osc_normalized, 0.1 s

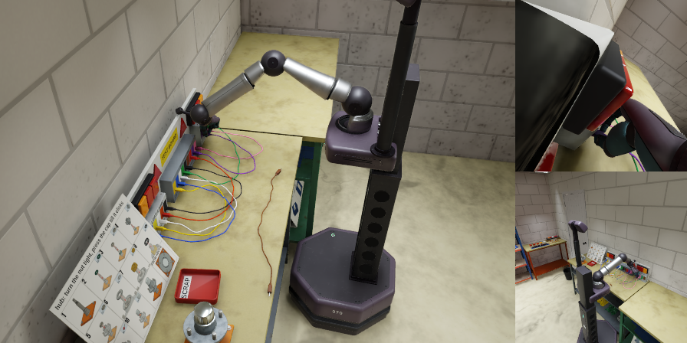R 691 -18 925, 11 -14 -98, -3 -99 14, 6, tips 11 36 124, 24 55 126, 6 59 125, -10 41 57, -21 40 53. Base. Camera 54 1603 2070, 19 -76 -62, -97 -24 0

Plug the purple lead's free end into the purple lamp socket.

[0.000, 0.000, 0.000, 0.000, 0.000, 0.000, 1.00, 0.000, 0.000, 0.000, 0.000, 0.000, 0.000, 0.000, 0.000, 0.000, -0.002, 0.005, -0.006, -0.002, 0.006, -0.007, -0.002, 0.000, 0.000]
